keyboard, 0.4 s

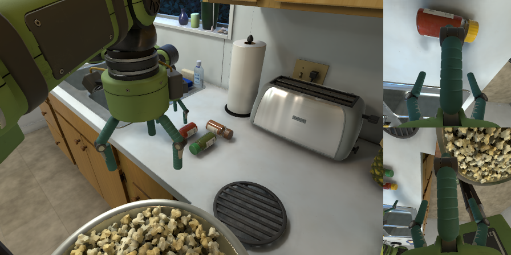R -74 247 273, 0 100 0, 2 0 -100, 102. L -72 440 686, 4 100 -2, -11 -1 -99, 102. Camera 503, 0 57 82, 100 1 0

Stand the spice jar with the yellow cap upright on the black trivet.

L> d22 r5 s19 i5 e6 l2
